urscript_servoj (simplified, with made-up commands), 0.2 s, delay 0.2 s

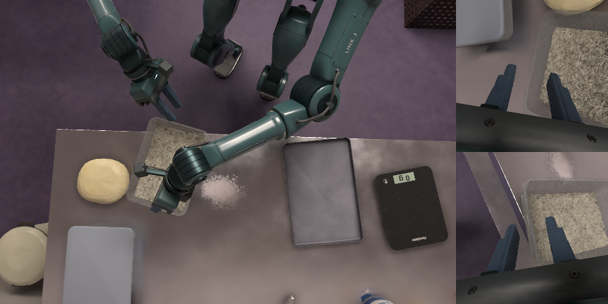R joints 41 34 -48 110 -117 66 -55, 472 -35 110, 28 63 -72, 87 15 47, 35. L joints 63 8 -51 58 -137 66 -49, 686 37 108, 51 -27 -82, -86 -14 -49, 40. Torso joints 383. Camera 585 186 977, -9 -6 -99, -45 89 -1
right: servoj([0.7195, 0.5967, -0.8431, 1.9150, -2.0345, 1.1552, -0.9562])
right: rq_move(175)
left: servoj([1.0959, 0.1396, -0.8960, 1.0119, -2.3929, 1.1505, -0.8596])
left: rq_move(162)
set_torso([0.383])

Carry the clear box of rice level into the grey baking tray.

right: servoj([0.7110, 0.5896, -0.8495, 1.8871, -2.0375, 1.1362, -0.9794])
left: servoj([1.0891, 0.1141, -0.9023, 0.9164, -2.3855, 1.0789, -0.9035])
